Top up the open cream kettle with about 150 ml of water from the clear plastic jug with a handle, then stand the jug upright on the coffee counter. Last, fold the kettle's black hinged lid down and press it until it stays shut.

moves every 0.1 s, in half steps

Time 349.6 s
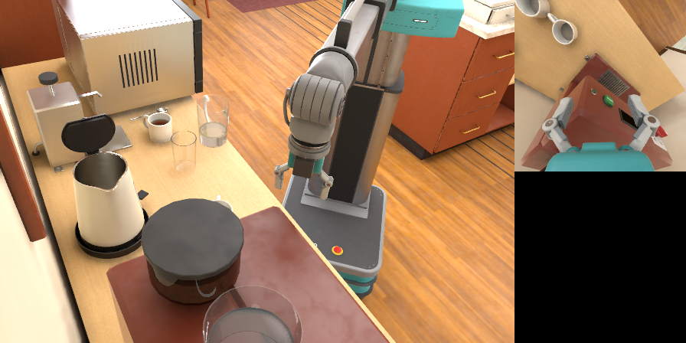C541 R529643400501600501597500474070e538594423

R500500500500500500490
R497500514
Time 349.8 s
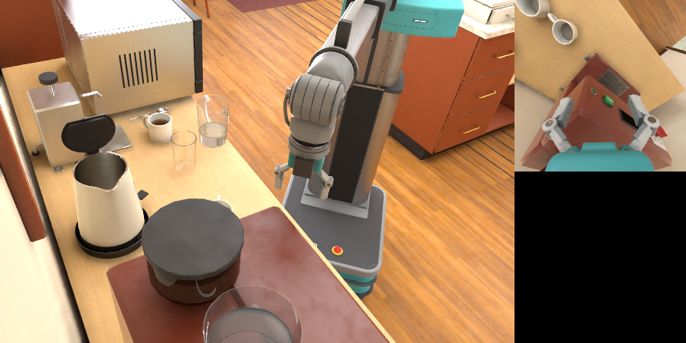C541 R529643401501600501597500474069e538594423

R490500535498500500500
R481498561498502500500
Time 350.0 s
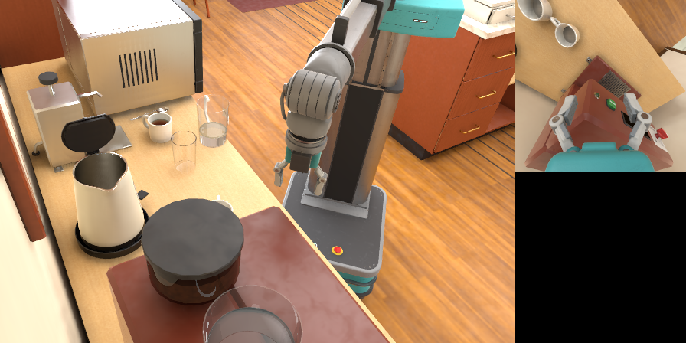C541 R527643405501600500597499474060e537594426

R475498585
R473500596500502502500
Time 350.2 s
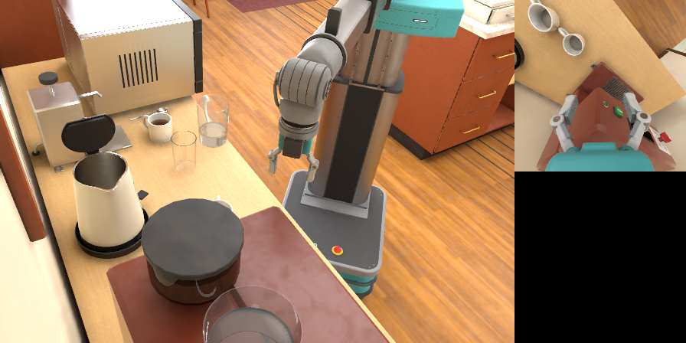C541 R525643415501600500596499473060e535594435

R472500600
R472500600500502500500
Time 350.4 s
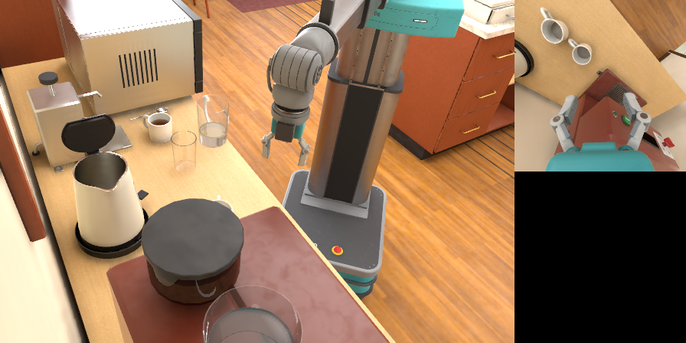C541 R522643426500600499596500473060e534594446

R470500598
R470500598502502500500
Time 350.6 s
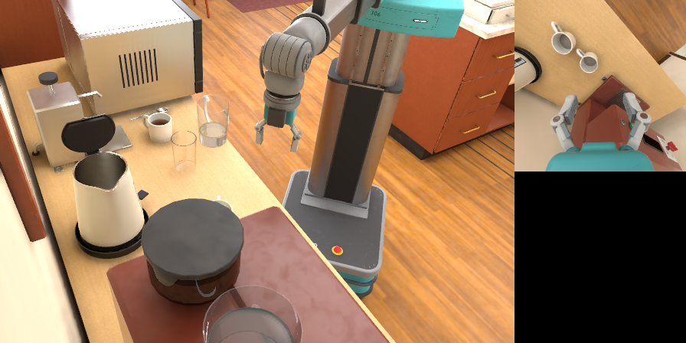C541 R518643437500600499596499472060e531594456

R470500600
R470500600500502500500
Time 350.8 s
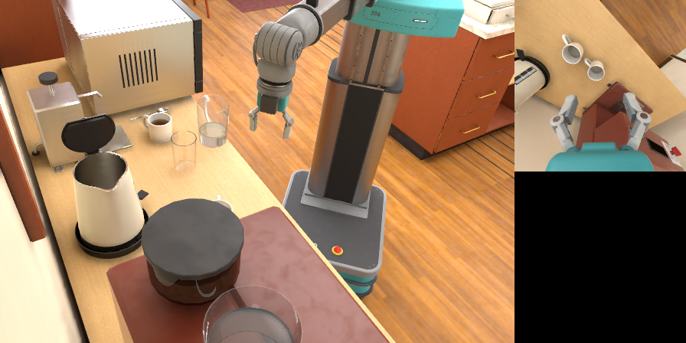C541 R515643448500600500596500471060e529594466

R472500600500504500500
R472500598
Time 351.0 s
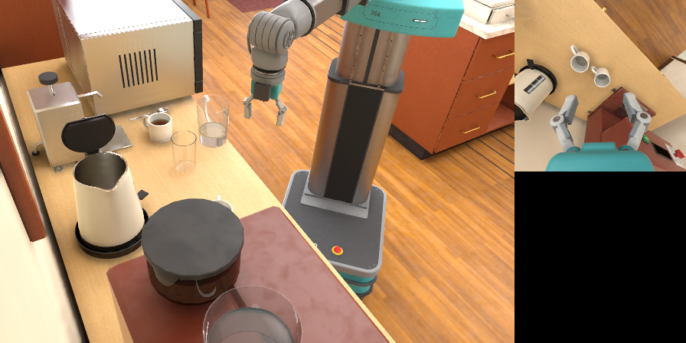C541 R512643459500600499595499470060e527594476

R470500598502502500500
R470500598
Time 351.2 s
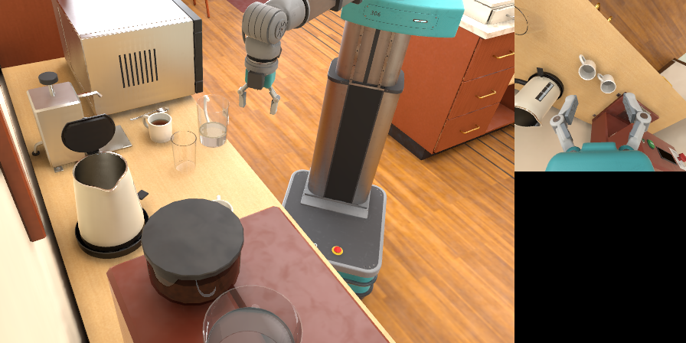C541 R509643469501600500595499470060e524594486

R470500600500502500500
R472500598
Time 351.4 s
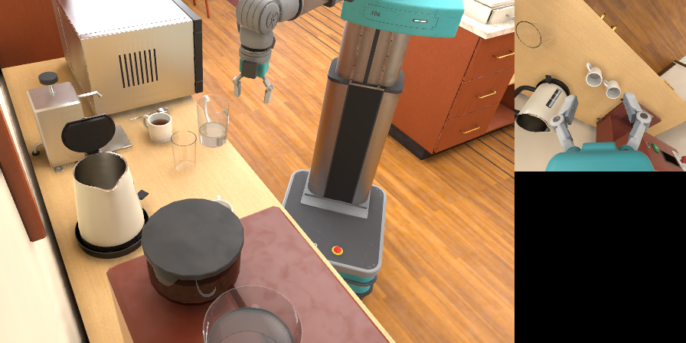C541 R506643480501600499595499469060e522594497

R472500600502502500500
R470500600502504500500
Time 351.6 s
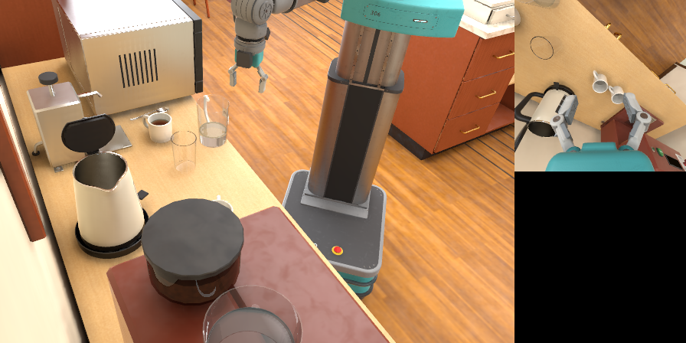C541 R503643491501600500595499468060e520594506

R470500598
R472500598
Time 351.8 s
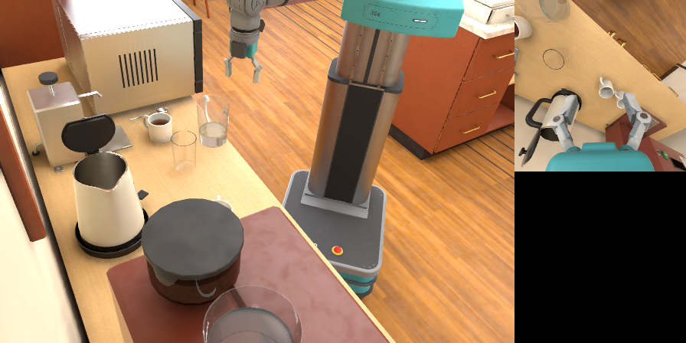C541 R500643502501600499594499467060e518594516

R472500598501502502500
R470500598
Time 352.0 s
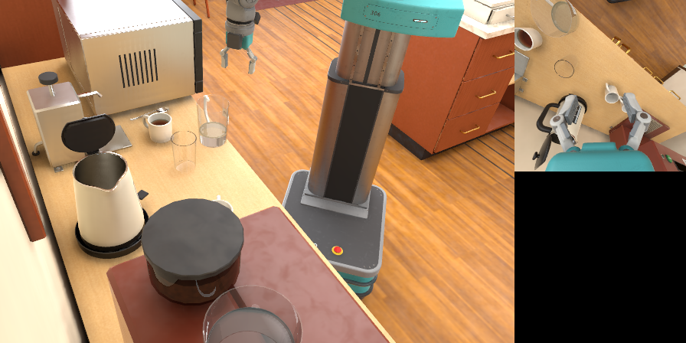C541 R497643512500600499594500466060e517594526

R470500600502502500500
R470500600
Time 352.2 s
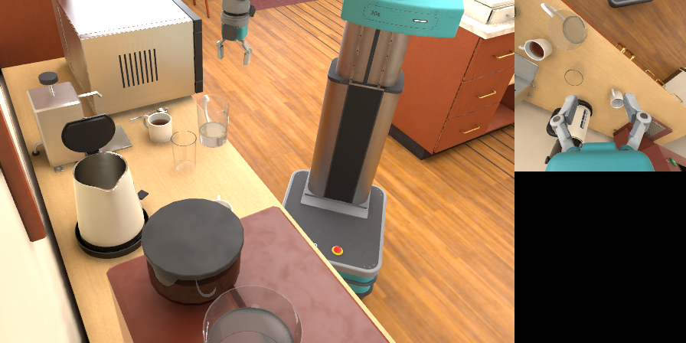C541 R494643523500600500594499466060e514594535

R470500598500502500500
R475500585
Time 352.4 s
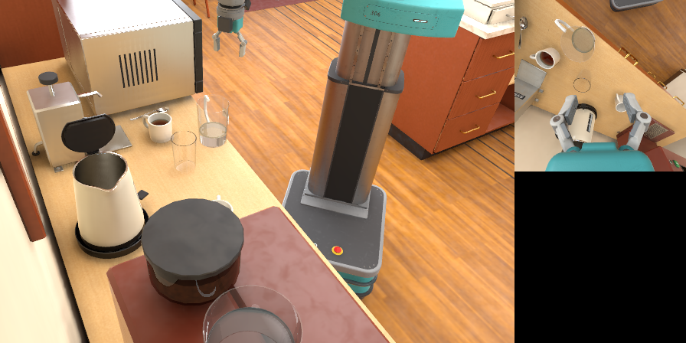C541 R491643534501600499594499465060e512594544

R480500565502502500500
R489500538
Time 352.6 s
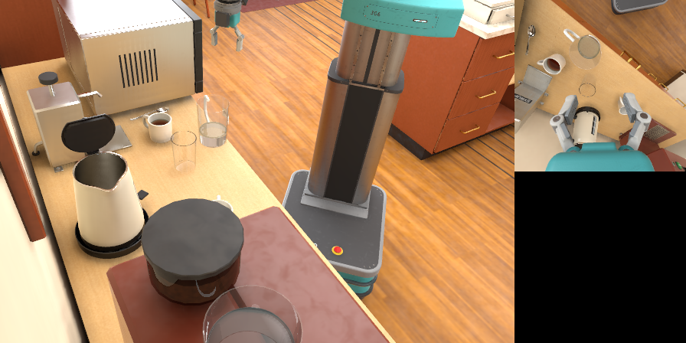C541 R489643540501600499594499465060e511594551

R494500515
R500500502
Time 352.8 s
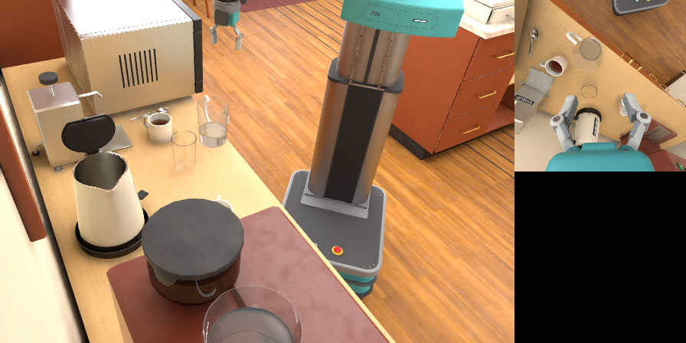C541 R489643541500600500593499465060e510594552

hold
hold
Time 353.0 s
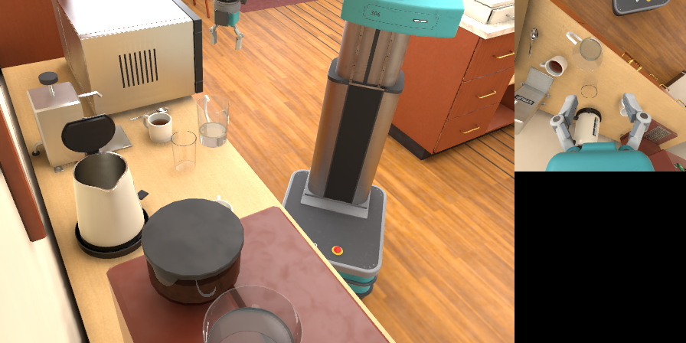C541 R489643541500600500594500465060e510594552

R500504500
R500512500e500512500
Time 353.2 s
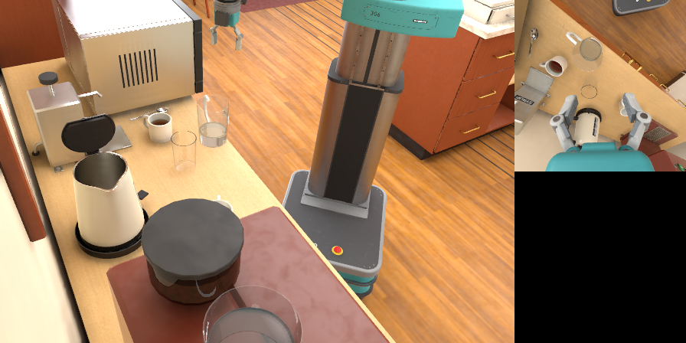C541 R489643541500600500593500465060e510594552

R500524500e500524500
R500538500e500536500
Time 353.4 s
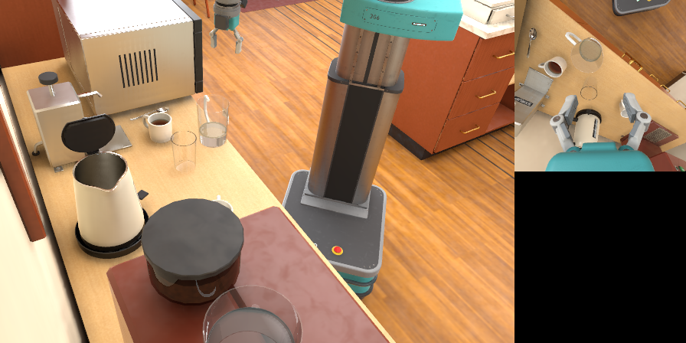C541 R489646541500600500593500465060e510597552

R500548500e500544500
R500558500e500546500
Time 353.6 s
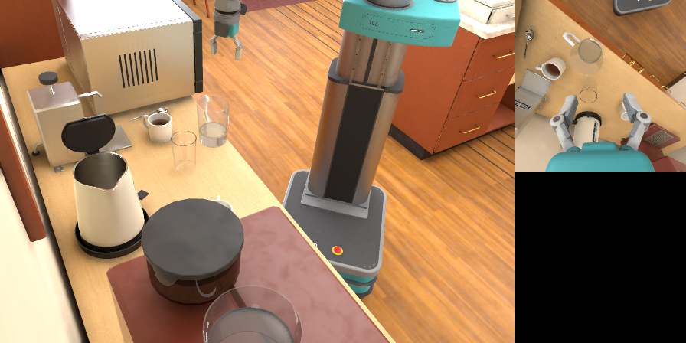C541 R489652541500600500594500465060e510602552

R500556500e500544500
R500558500e500544500
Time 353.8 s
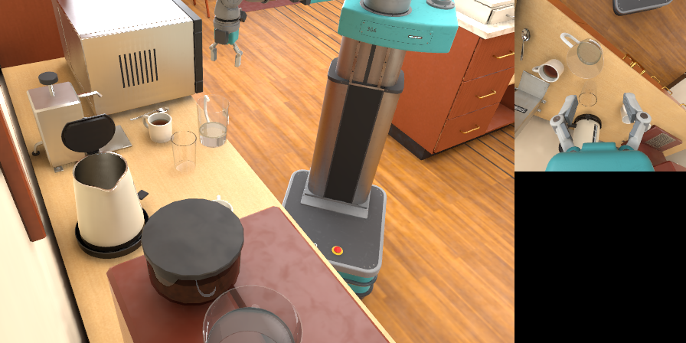C541 R489657541500600500593500465060e510607552

R500556500e500544500
R500558498e500544500
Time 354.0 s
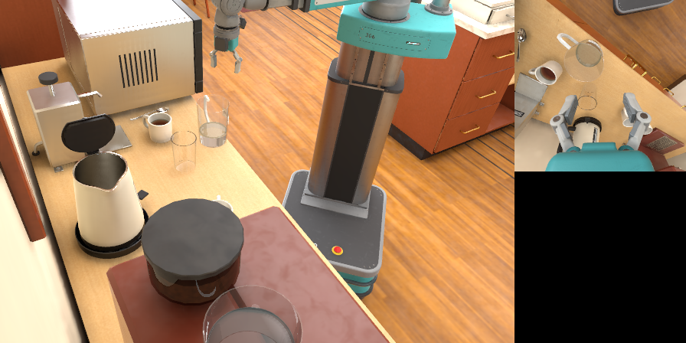C541 R489662541500600500593500465060e510612552

R500556498e500544500
R500556500e500544500
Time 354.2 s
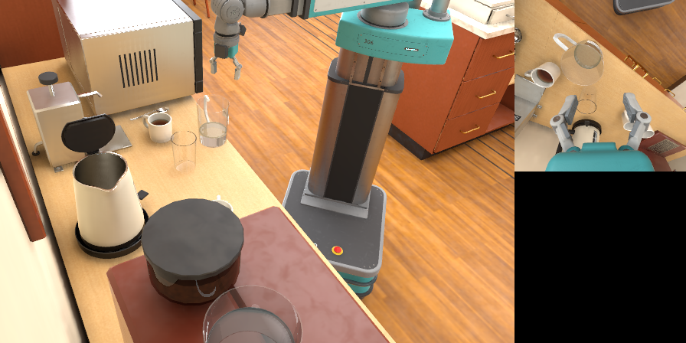C541 R489667541500600500594500465060e510617552

R500558500e500544500
R500556500e500544500
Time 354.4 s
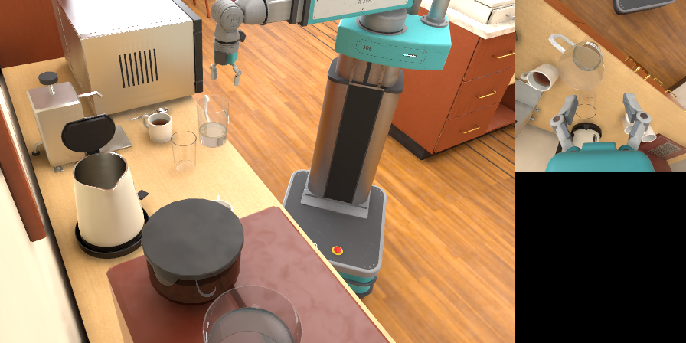C541 R489672541500600500594500465060e510622552

R500558500e500544500
R500556500e500544500
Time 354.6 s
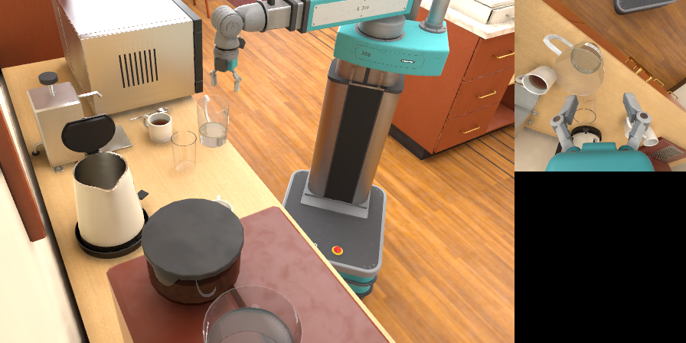C541 R489677541500600500593500465060e510627552

R500552500e500544500
R500542500e500542500
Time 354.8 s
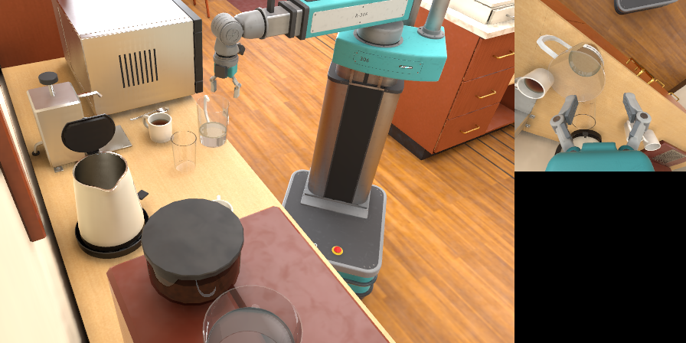C541 R489682541500600500593500465060e510632552

R500528500e500528500
hold
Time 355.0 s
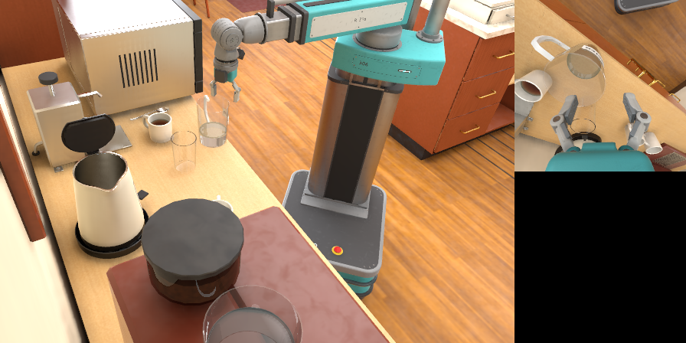C541 R489684541500600500594500465060e510635552

hold
hold
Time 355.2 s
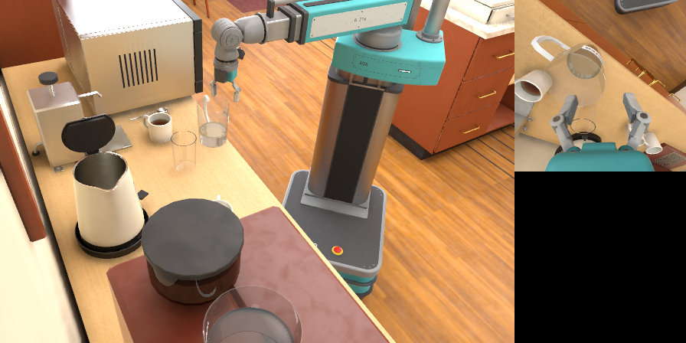C541 R489684541500600500593500465060e510635552

R500504500
R500520500e500520500
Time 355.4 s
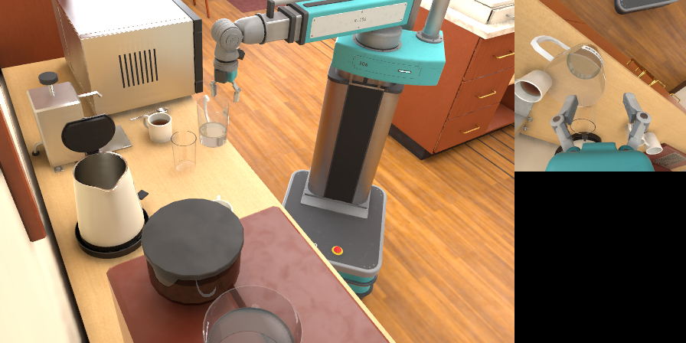C541 R489685541500600500593500465060e510635552

R500536500e500536500
R500548500e500544500
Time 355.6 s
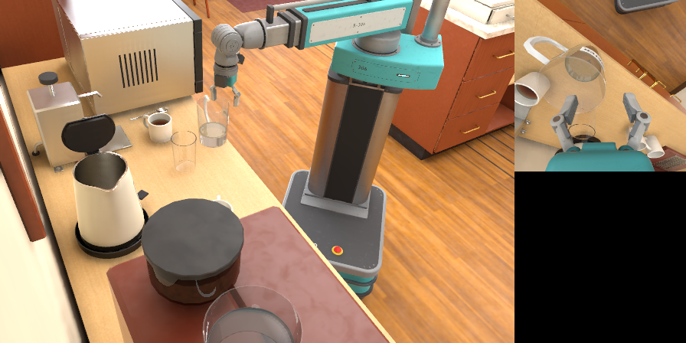C541 R489689541500600500593500465060e510639552

R500552500e500544500
R500548500e500544500
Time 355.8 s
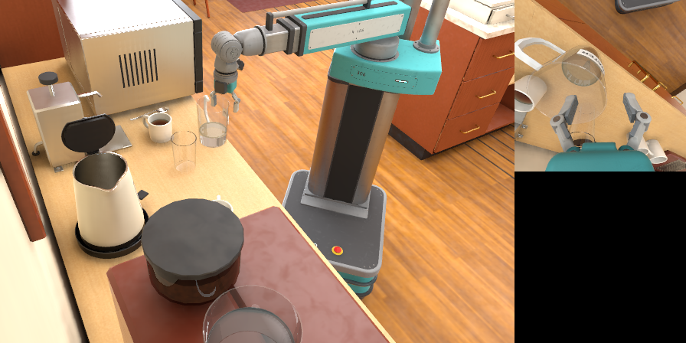C541 R489694541500600500593500465060e510644552

R500538500e500538500
R500518500e500520500
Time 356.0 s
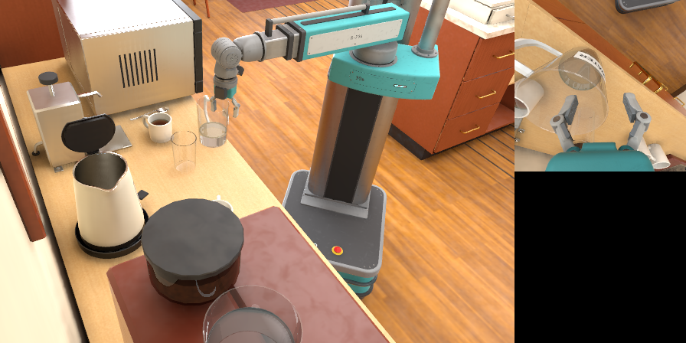C541 R489698541500600500593500465060e510649552

hold
R500498500
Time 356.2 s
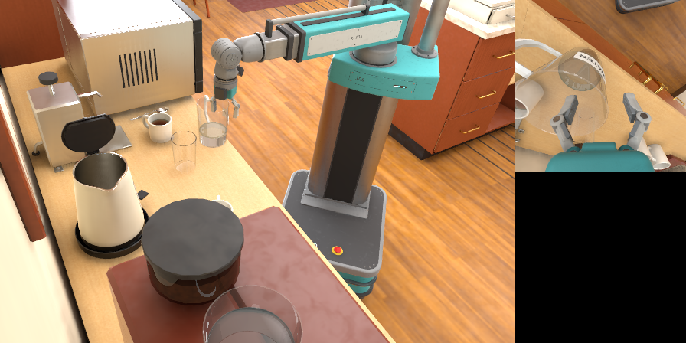C541 R489698541500600500593500465060e510649552

hold
hold
R505500505500492500464
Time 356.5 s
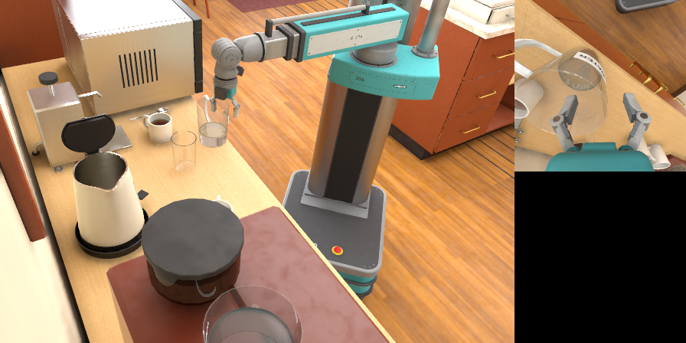C541 R489698541500600500594500465060e510649552

R508500508500484500500
R510500511500482502500
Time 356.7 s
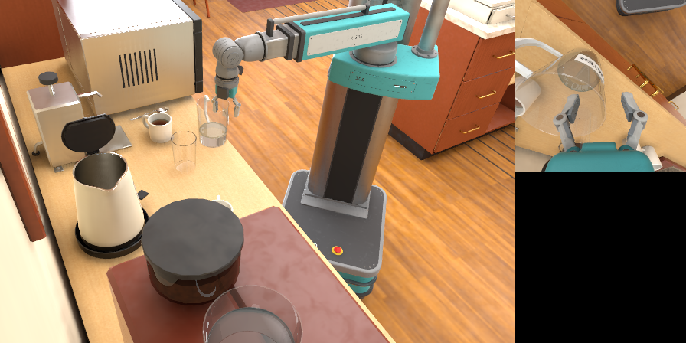C541 R490698542500600500596500472052e511649553

R510500509500482502500
R507500506
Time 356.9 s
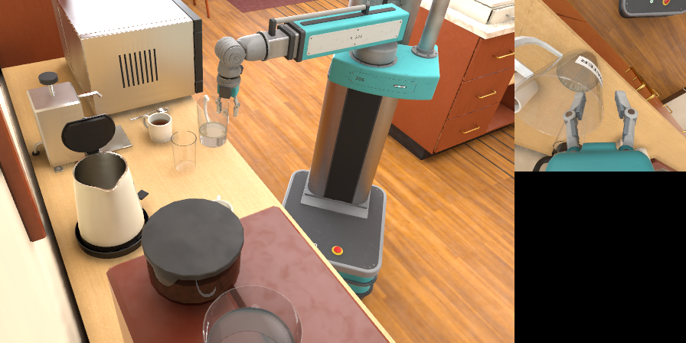C541 R491698543500600500597500478036e513649554

R501500502500496500500
hold
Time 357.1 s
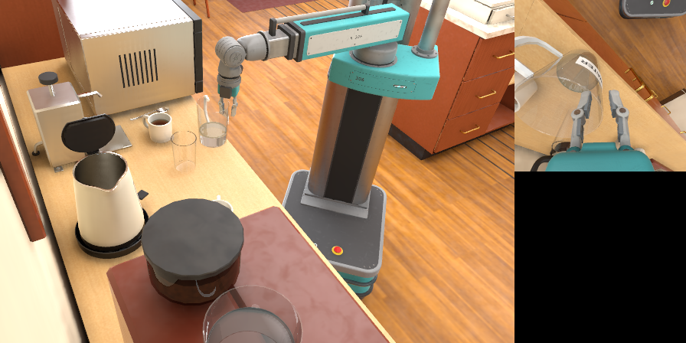C541 R491698543500600500598500478024e513649554

R500500500500500500476
hold
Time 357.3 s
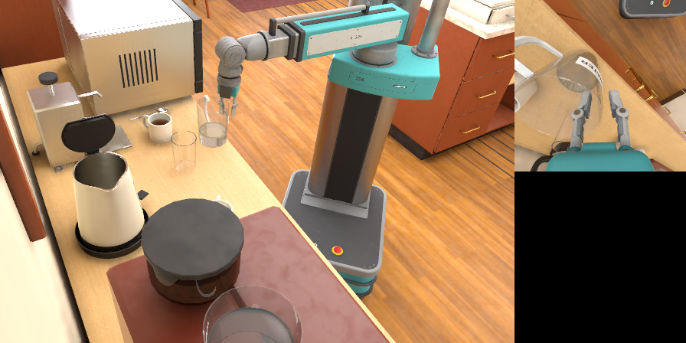C541 R491698543500600500598500478023e513649554

hold
hold
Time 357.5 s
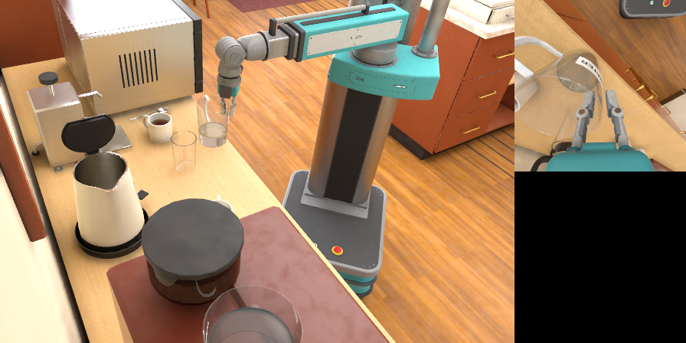C541 R491698543500600500598500478011e513649554

hold
hold
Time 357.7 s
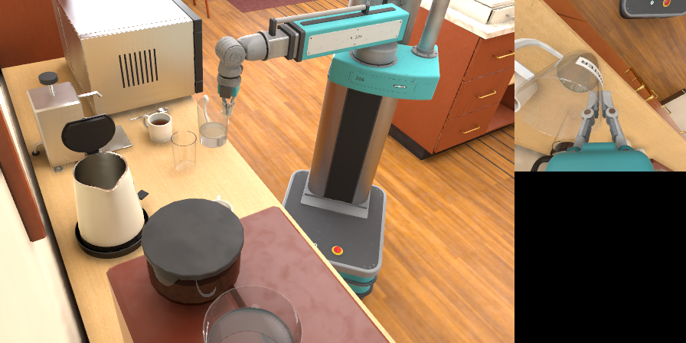C541 R491698543499600500598501478003e513649554

hold
hold
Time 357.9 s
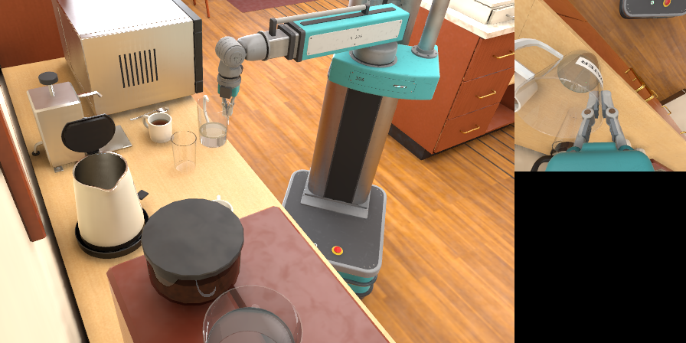C541 R491698543499600500598501478003e513649554

hold
R500500500500500498500
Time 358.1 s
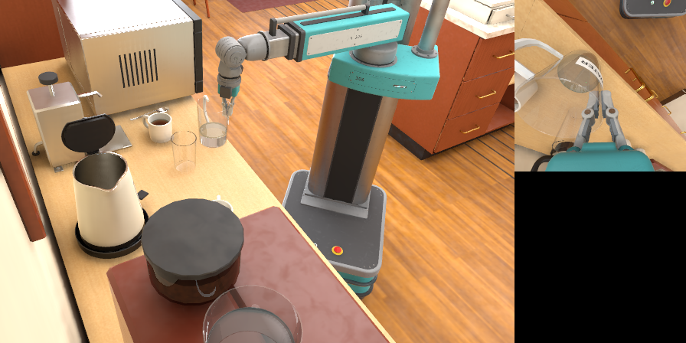C541 R491698543499600500598501478003e513649554

hold
hold
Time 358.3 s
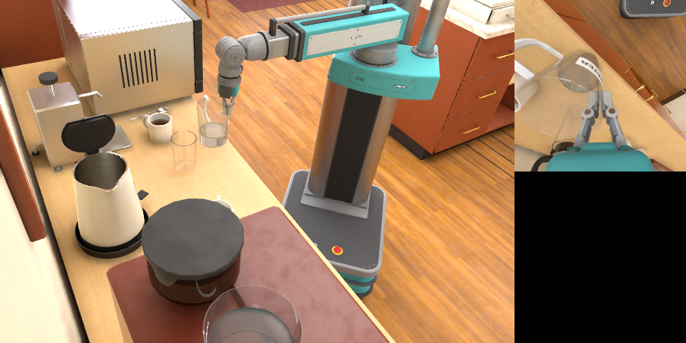C541 R491698543499600500598501478003e513649554

R500498500
R500486500e499486498
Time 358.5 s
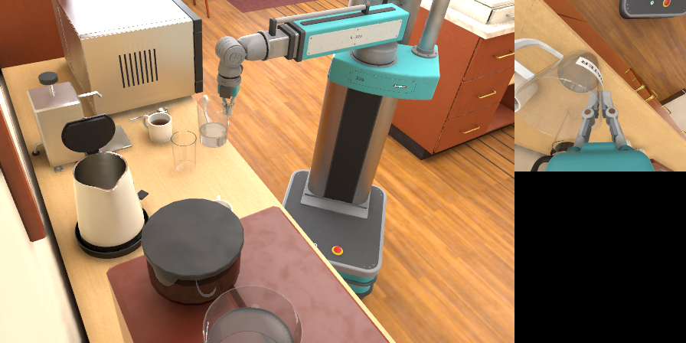C541 R491698543500600500598500478003e513649554

R500470500e499470498
R500454500e500460498
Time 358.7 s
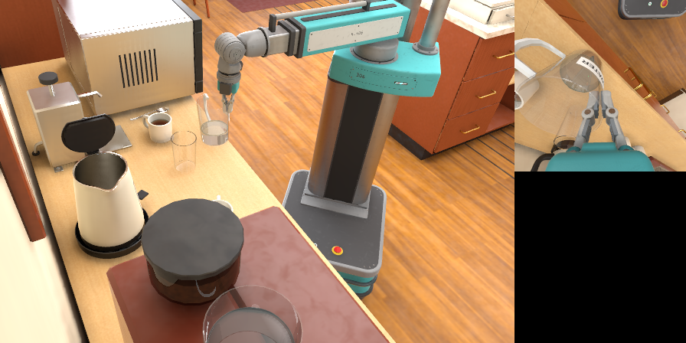C541 R491694543500600500598500478003e513646554

R500444500e502456499
R500440500e502456499
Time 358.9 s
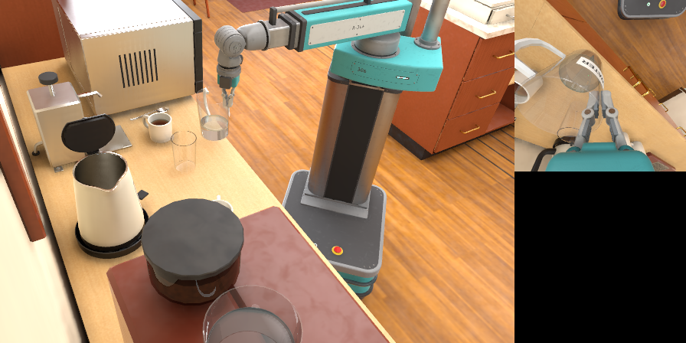C541 R491689543500600500598500478003e513641554

R500440500e502456499
R500438500e502456500
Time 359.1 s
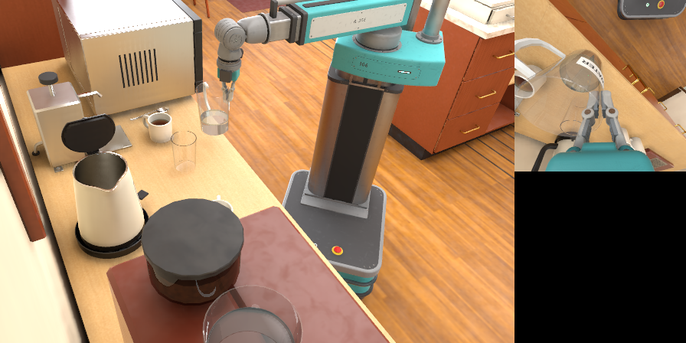C541 R491684543500600500598500478003e513636554

R500442500e502456500
R500440500e502456500
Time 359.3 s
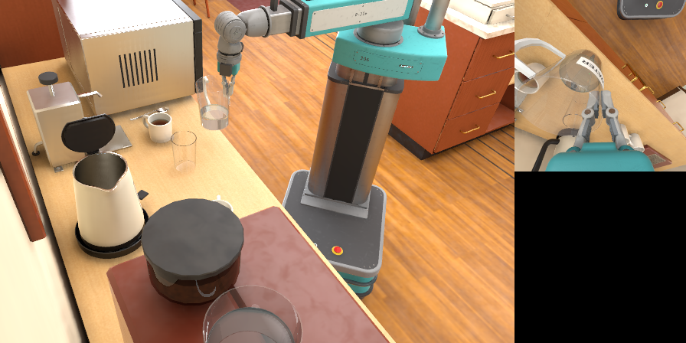C541 R491679543500600500598500478003e513631554

R500442500e502456500
R500450500e502456500
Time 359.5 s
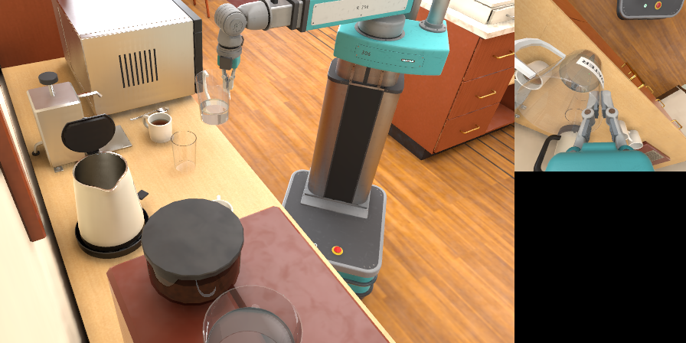C541 R491674543500600500598500478003e513626554

R502464500e502468500
Re502488500
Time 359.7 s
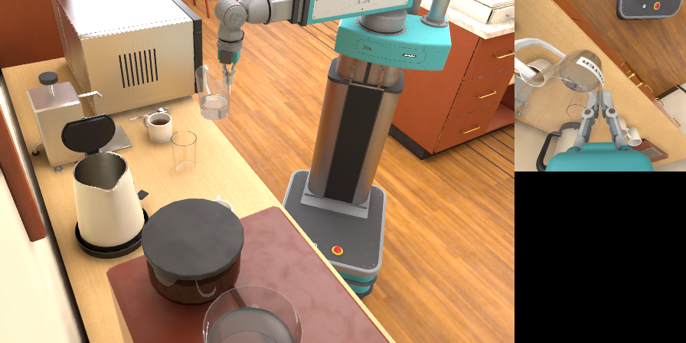C541 R491670543500600500598500478003e513622554

hold
hold
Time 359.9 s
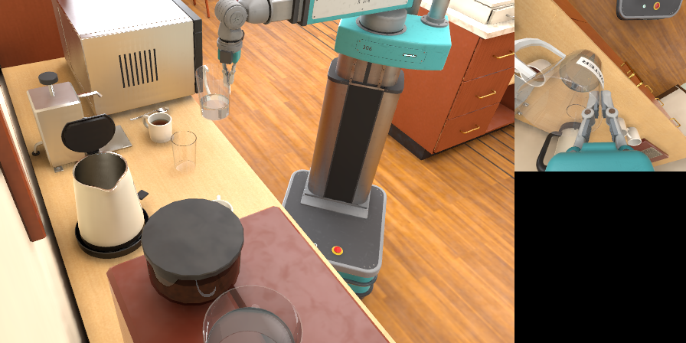C541 R491671543500600500598500478003e513622554

hold
R500500500
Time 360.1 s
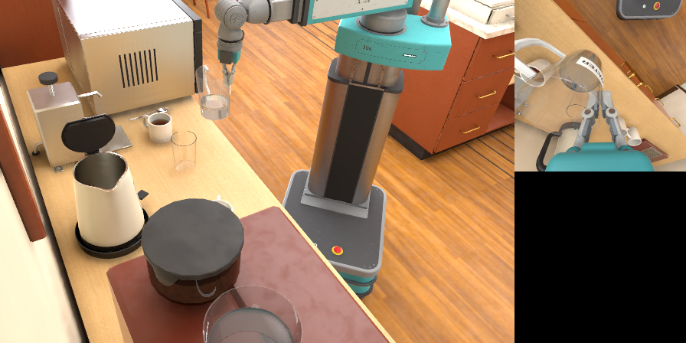C541 R491671543500600500598500478003e513622554

R499500494
R499500477499504498500
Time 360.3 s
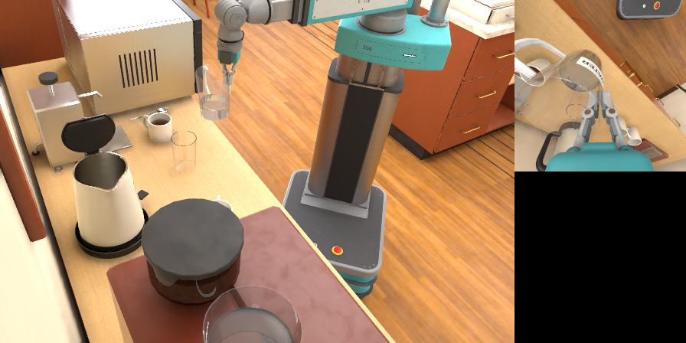C541 R491671542501600500597499478003e513622554

R503500455498508493500
R503500429497512487500
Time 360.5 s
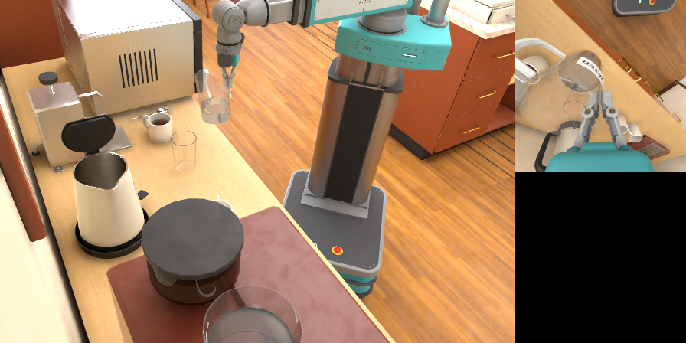C541 R491670536504600499596495474003e511622550

R503498410496514483500
R502496398495516480500
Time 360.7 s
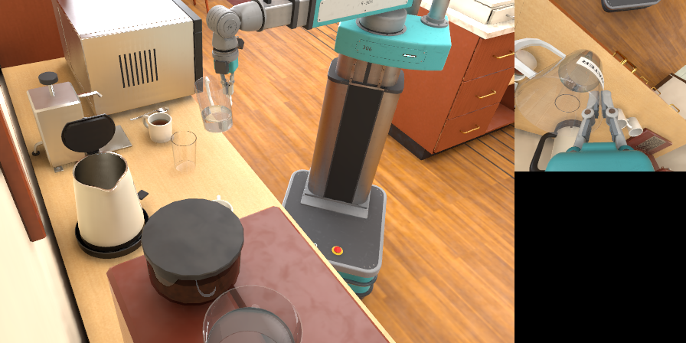C541 R491670525512599497594488469003e508622542

R501494393493518480500
R498492390492518482500
